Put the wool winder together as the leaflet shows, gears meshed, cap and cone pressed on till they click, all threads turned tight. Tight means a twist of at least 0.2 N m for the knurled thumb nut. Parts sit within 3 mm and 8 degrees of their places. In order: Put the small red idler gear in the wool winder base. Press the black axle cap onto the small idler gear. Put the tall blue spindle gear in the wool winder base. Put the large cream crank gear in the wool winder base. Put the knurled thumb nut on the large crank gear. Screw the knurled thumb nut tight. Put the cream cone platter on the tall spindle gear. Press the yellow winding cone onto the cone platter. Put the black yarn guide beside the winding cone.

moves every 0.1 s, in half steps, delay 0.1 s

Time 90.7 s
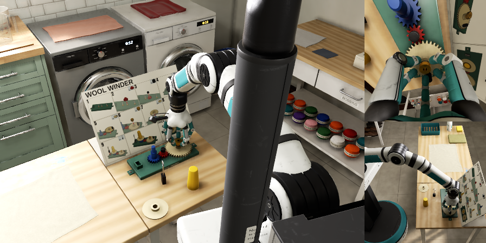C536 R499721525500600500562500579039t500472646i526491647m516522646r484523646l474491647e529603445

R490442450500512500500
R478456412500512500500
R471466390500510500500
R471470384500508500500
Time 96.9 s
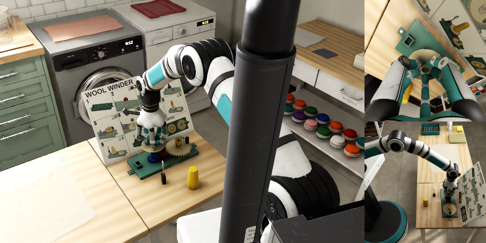C536 R475712509499600500592501538024t500481646i517494647m511517646r488517646l482494647e518593436

hold
Ri483506489m492485491r508484490l519507489
R501500496501500498500
R501504496
R503508499
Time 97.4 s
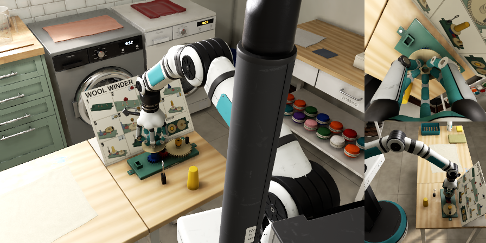C536 R475713509500600500592500538024t500481646i517494646m512517646r488517646l482494647e518594436

R503510499
R503508499
R501508498
R503508499
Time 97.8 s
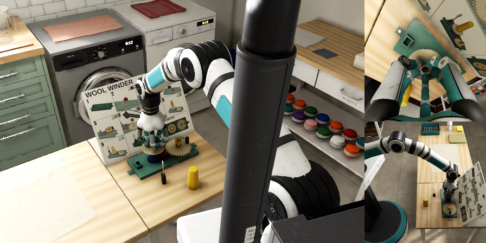C536 R475716509500600500592500538024t500481646i517494646m512517646r488517646l482494647e518595436

R503508499
R503508499
R503508499
R503508499
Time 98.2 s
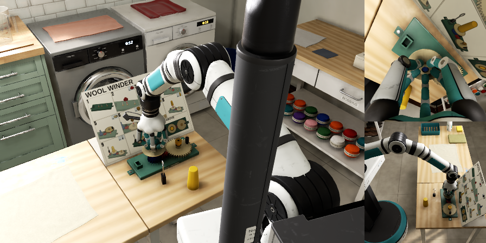C536 R475718509500600500592500538024t500481646i517494646m512517646r488517646l482494647e517597437

R503508499
R501508498i483507490r507483490l519506489
R501508498
R503508499
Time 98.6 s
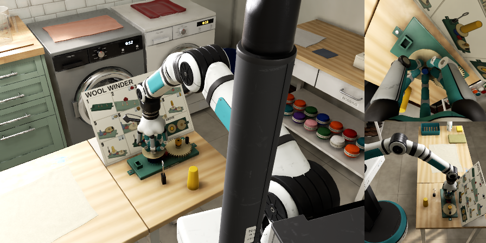C536 R475721509500600500592500538024t500481646i517495646m512517646r488516646l482494647e517598437

hold
hold
hold
R503498499t500509495i488504493m494489494r505489493l513505492
R503496499t500503498i496501498m498497498r502497498l504502498
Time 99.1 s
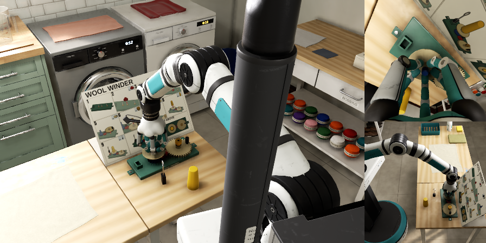C536 R475721509500600500592500538024t500481646i518495646m511517646r487516646l482494647e517599438

Rt500499500i501500500m500501500r500501500l499500500
hold
Rt500499500i501500500m501500500r499500500
R503496499m501500500r499500500l500500499
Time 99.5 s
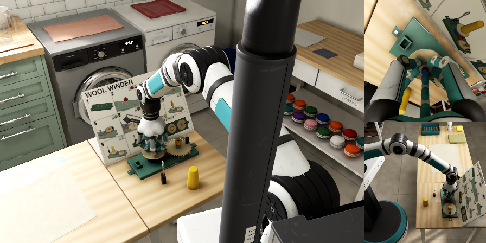C536 R475721509500600500592500538028t500479647i519494647m512518646r487518646l480493647e517599438

R503494499t500497500i503499500m502502500r498502500l497499500
R503490497t500492500i508497500m505506500r495506500l492497500
R506472494t500492500i509497500m505506500r495507500l491497500
R515454488500498500500r497505500l494498500
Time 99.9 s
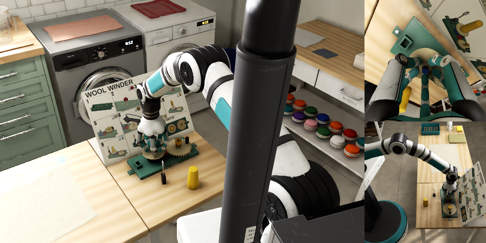C536 R475718509500600500592500538040t500472647i525492647m516523646r483523646l474491647e518596437

R539454467i503499500m501502500r500502500
R564466444
R581478433499502502500
R584488430
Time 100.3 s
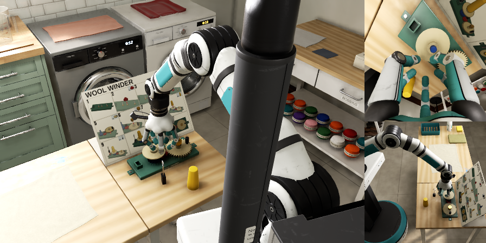C536 R488711499499600500592500539044t500470647i528491647m517525647r483525646l471491647e524580431

R581494431498504499500
R576494435499504497500
R567494441500504500500
R558494448500504500500
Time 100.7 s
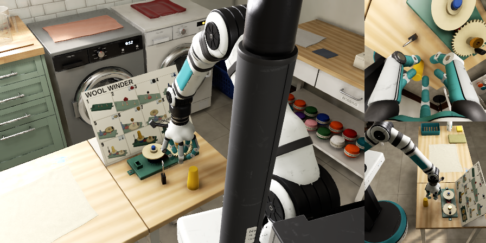C536 R505710485499600501593501536044t500470647i528491647m517525647r483525646l471491647e532569425

R551496458498504499500
R539496467498504499500
R521498482
R508498494
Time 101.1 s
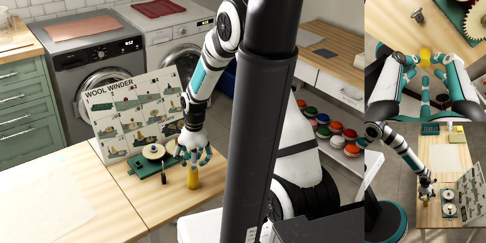C536 R513709478499600500594501534044t500470647i528491647m517525647r483525646l471491647e536564422

hold
hold
R503518499
R503538499
R503542499
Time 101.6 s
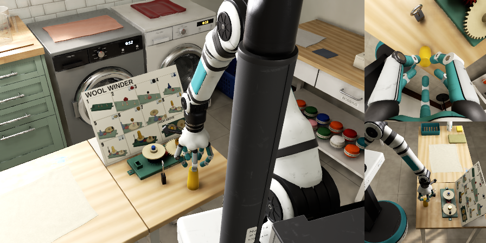C536 R513712478500600500594500534044t500470647i528491647m517525647r483525646l471491647e535567425

R500536500
R501528498
R503520499
hold
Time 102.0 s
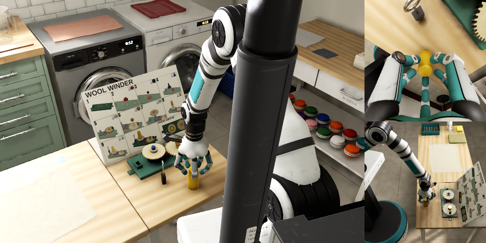C536 R513720478500600500594500534044t500470647i528491647m517525647r483525646l471491647e534571428

R503500499
hold
hold
R503500499t500503500i496501500m498497500r501498501l504501500
Rt500505500i494501500m498496500r502496501l505502500
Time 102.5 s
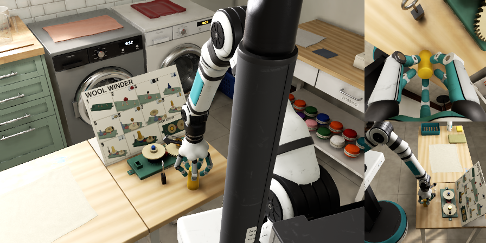C536 R513721478500600500594500534043t500470647i528491647m517524647r483524646l472491647e534572428

R503500499t500505500i494501500m498496500r502496500l505502500
Rt500505500i494502500m497496500r503495500l506502500
Rt500505500i494502500m497496500r504495500l506502500
Rt500505500i499501500m497496500l501500500
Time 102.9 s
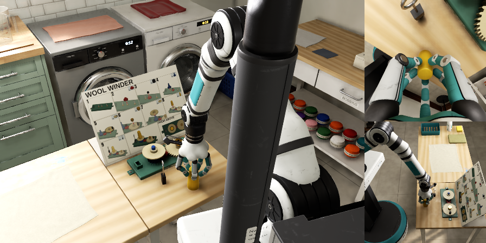C536 R513721478500600500594500534033t500476647i522493648m514520647r485520647l477493648e534572429

Rt500501499i496501498m499498499r502498498l504501498
Rt500506497i489503495m495493496r506492495l511503495
Rt500511494i483506491m491488492r510487491l517505491
R501496498t500513493i480507489m489485490r511484490l520506489
R501478498
